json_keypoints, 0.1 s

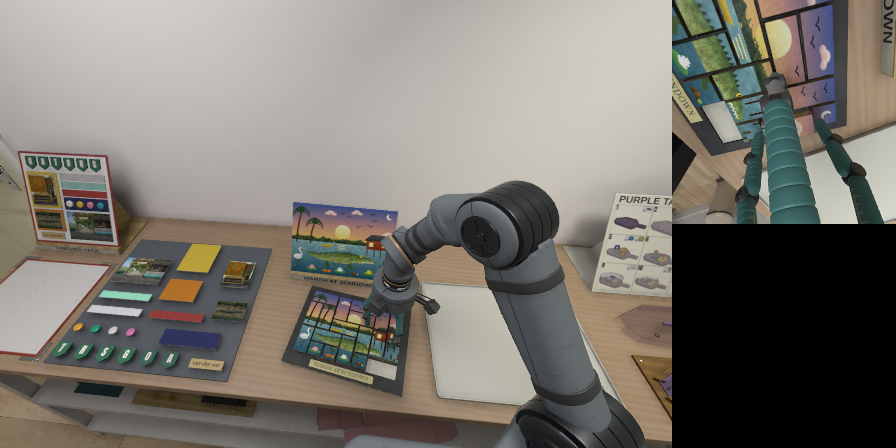R 437 93 45, 0 0 -100, 94 35 0, 84. Base. Camera 23 178 776, 73 8 -67, 11 -99 0
{"arm": {"points": [437.0, 92.8, 165.1, 387.9, 74.3, 45.3, 485.6, 110.9, 45.0]}, "base": [0.0, 0.0, 0.000]}

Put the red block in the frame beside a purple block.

{"arm": {"points": [437.1, 92.9, 162.6, 389.6, 75.0, 42.8, 483.9, 110.2, 42.4]}}
